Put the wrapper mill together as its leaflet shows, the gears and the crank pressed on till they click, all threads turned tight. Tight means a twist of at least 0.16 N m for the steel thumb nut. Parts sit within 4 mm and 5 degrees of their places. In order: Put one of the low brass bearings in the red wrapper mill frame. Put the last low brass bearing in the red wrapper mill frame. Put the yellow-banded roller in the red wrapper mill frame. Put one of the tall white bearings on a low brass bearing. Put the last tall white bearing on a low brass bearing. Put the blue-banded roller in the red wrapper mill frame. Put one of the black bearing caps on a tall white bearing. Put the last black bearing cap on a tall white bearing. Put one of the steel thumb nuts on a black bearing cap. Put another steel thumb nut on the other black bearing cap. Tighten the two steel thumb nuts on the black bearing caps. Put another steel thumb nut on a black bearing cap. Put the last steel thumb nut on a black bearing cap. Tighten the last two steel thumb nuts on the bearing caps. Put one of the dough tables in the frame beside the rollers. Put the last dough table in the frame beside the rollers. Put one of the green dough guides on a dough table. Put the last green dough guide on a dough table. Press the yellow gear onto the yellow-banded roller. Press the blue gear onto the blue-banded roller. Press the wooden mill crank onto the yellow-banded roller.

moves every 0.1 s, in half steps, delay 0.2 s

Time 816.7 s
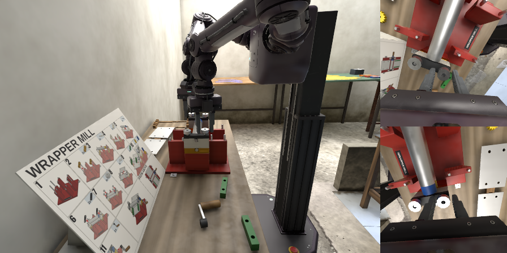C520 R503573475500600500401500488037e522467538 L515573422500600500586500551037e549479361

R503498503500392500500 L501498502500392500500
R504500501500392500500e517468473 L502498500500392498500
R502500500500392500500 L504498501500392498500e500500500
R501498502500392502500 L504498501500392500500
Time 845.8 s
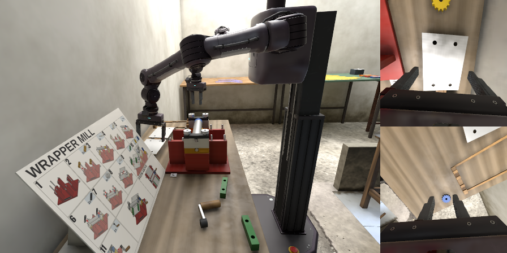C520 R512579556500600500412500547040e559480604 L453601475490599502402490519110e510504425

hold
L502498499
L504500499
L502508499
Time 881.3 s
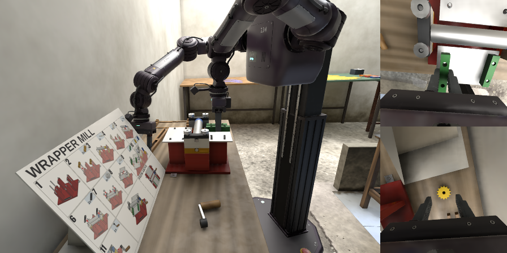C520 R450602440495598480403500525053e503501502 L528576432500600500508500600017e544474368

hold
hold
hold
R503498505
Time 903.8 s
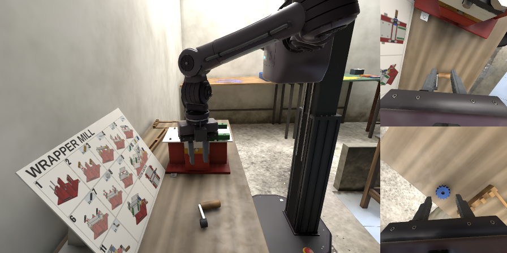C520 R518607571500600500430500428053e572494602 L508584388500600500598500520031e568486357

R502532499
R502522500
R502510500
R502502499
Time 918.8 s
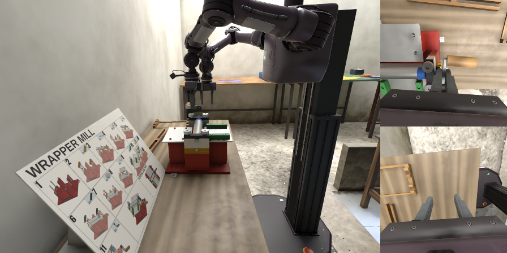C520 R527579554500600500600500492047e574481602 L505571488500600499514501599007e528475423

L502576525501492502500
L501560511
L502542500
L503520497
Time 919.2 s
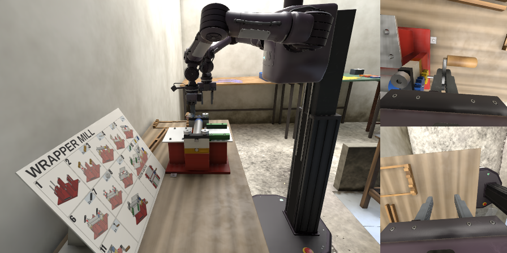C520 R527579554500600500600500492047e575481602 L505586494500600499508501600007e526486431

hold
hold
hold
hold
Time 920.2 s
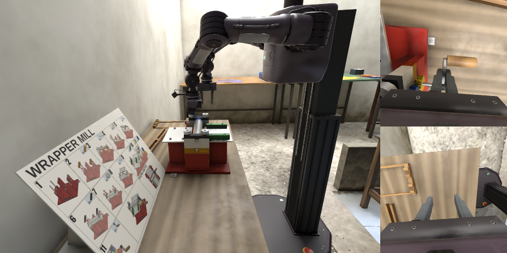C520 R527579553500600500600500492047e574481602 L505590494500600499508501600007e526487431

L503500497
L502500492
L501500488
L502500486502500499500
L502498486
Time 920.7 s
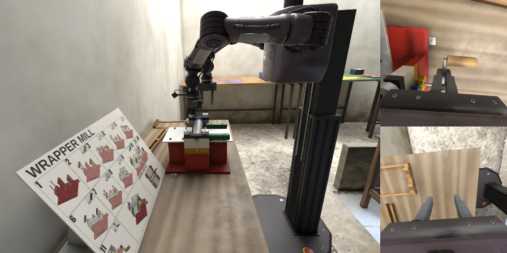C520 R527579553500600500600500492047e574481602 L505590492500600499508501600007e526487430

L501498488
L499498487
L502498486
L501498488
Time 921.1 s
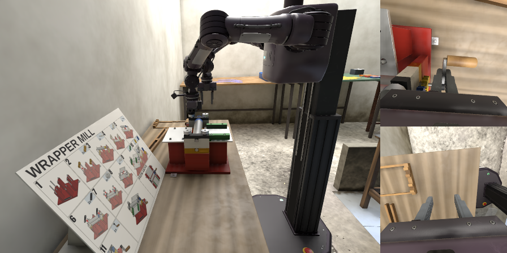C520 R527579553500600500600500492047e574481602 L505590490500600500508500600007e526487427

L501498488
L502498486
L502498486
L501498488
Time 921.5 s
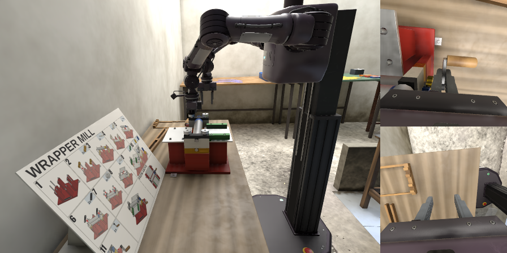C520 R527579553500600500600500492047e574481602 L505590488500600500508500600007e526487425

L501498488
L502498486
R501498496 L502498484
L501498482
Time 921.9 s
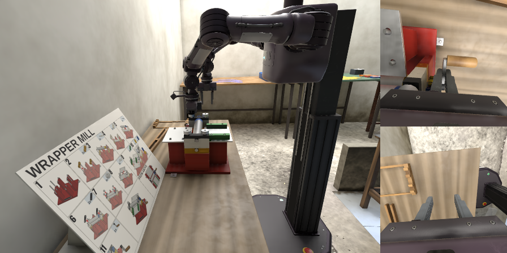C520 R527579554500600500600500492047e574481602 L504590487500600501508499600007e526487423

L501500480
L500500477
L500500475
L501500473496500501500
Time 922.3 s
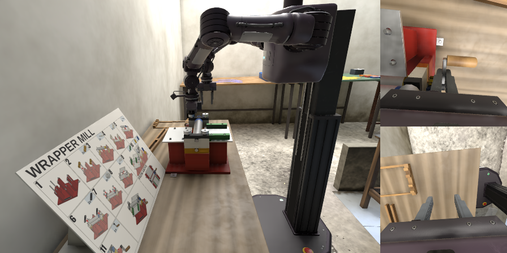C520 R527579554500600500600500492047e574481602 L504590487500600502508498600007e526487422

L501500471
L503498495500500500500
L501498494498500500500
hold
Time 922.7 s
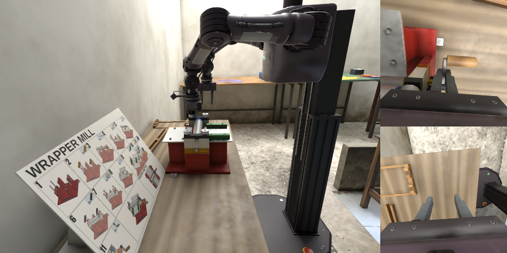C520 R527579553500600500600500492047e574481602 L504590487500600502508498600007e526487421

hold
hold
hold
L502498492496500499500
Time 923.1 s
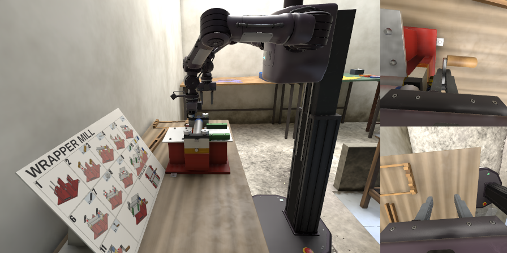C520 R527579553500600500600500493047e574481602 L504590487500600502508498600007e526487422

L503500497
L502498500
L502498507
L503498511
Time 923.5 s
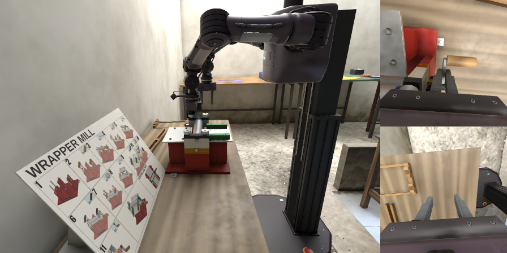C520 R527579553500600500600500493047e574481602 L504590487500600500508500600007e526487424

hold
hold
hold
L502498500
L503498497502500500510
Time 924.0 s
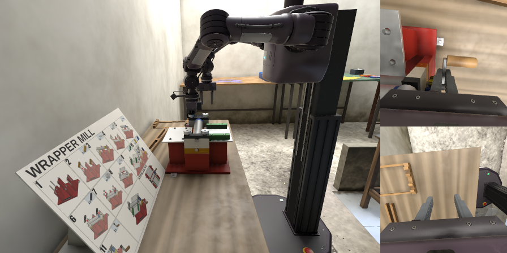C520 R527579553500600500600500493047e574481602 L504590487500600499508501600007e526487425

L501498494500500500508
hold
hold
hold
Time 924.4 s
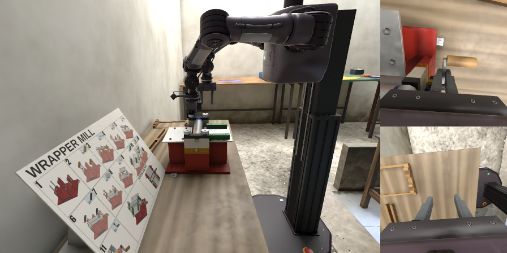C520 R527579553500600500600500492047e574481602 L504590487500600499508500600011e526487424

hold
hold
hold
hold
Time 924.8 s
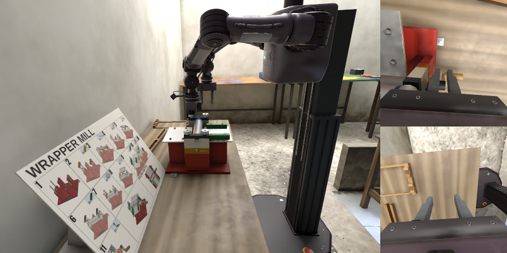C520 R527579553500600500600500492047e574481602 L504590487500600499508501600015e526487424

hold
L502496499
L502478499
L502456499
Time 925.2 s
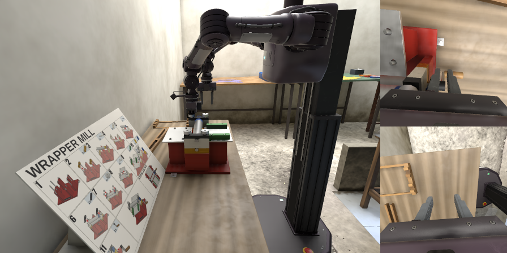C520 R527579553500600500600500492047e574481602 L504590487500600499508501600015e526487424

L502434499
L503418497
L503408497e512436493
L501410494e517426496
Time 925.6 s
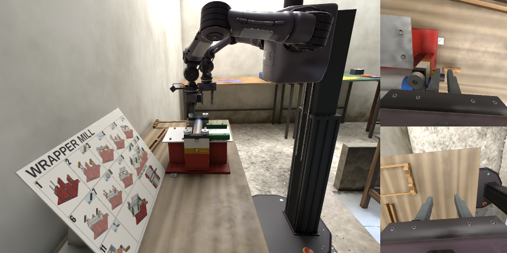C520 R527579553500600500600500492047e574481602 L504577487500600499508501600015e527480422

L502426478500500500500
L504448462500500500540e514462469
L504472453500500500540e513474464
L503490449500500500540e510488461
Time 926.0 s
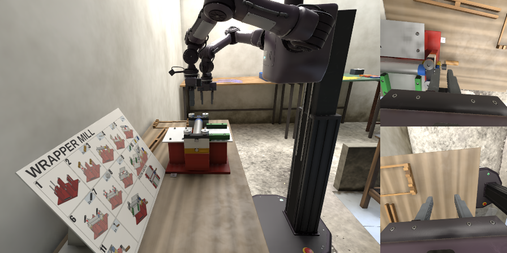C520 R527579553500600500600500492047e574481602 L505560483500600500508500600015e530467417

L504498435500500500540
L505498417500500500540
L507500401500500500540
L508500388500500500530
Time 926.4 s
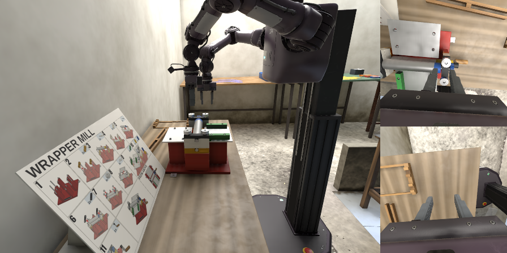C520 R527579553500600500600500492047e574481602 L505559466499600500508500600048e534465404

L508498382e543500414
L507498384e548500419
L507498386e551508422
L507500386e556512426
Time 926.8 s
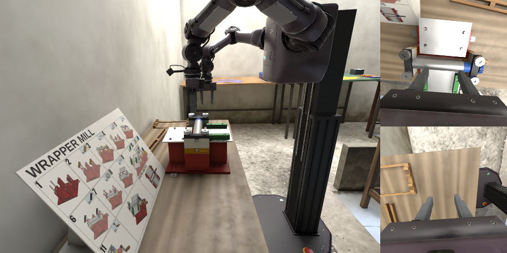C520 R527579553500600500600500492047e574481602 L506559443499600500508500600071e543465383

L507502386
L507504386
L506516388
L507534394
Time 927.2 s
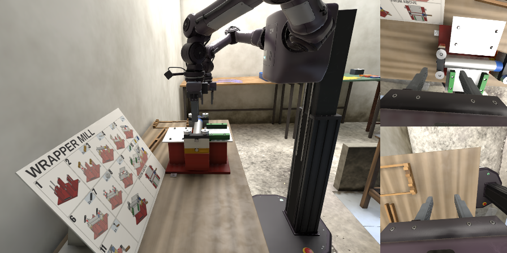C520 R527579553500600500600500492047e574481602 L507560418500600500508500600071e557470367

L506554404e537532468
L505570417500500500500e527536476
L503574431e520550478
L504568443e509546488
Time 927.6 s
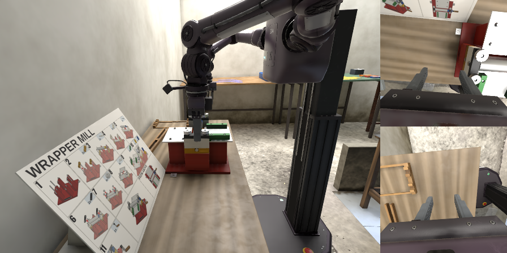C520 R527579553500600500600500492047e574481602 L508574395500600501508499600071e567478358

L504550460e503532495
L502530476e500522498
L503514488e500514498
L502502499e495502503
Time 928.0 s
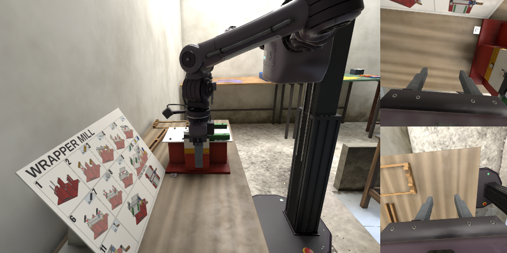C520 R527579553500600500600500492047e574481602 L508584386500600501508499600071e570486356

Le493496504
hold
hold
hold
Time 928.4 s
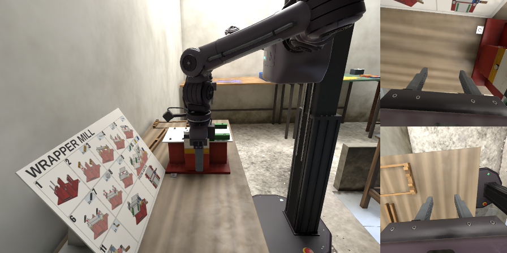C520 R527579553500600500600500492047e574481602 L508584386500600500508500600071e570486356

L501500502
L503500505
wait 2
L502498500
hold
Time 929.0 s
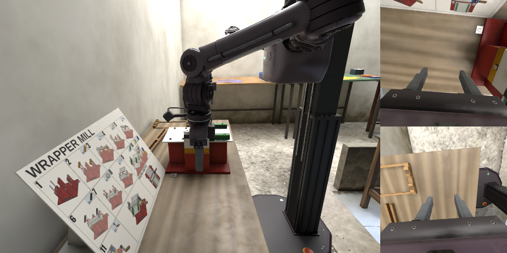C520 R527579553500600500600500492047e574481602 L508584387500600500508500600071e570486356

hold
hold
hold
hold
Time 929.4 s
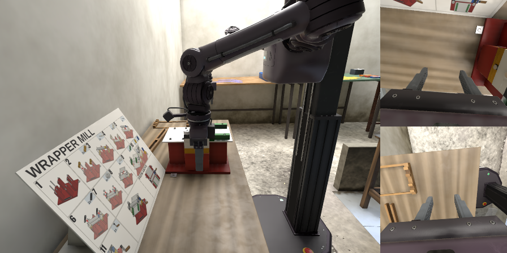C520 R527579553500600500600500492047e574481602 L508584387500600500508500600071e570486356

hold
hold
hold
hold
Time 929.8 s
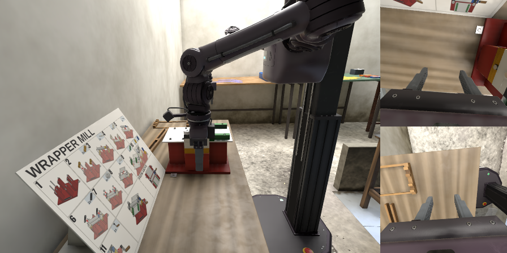C520 R527579553500600500600500492047e574481602 L508584387500600500508500600071e570486356

done
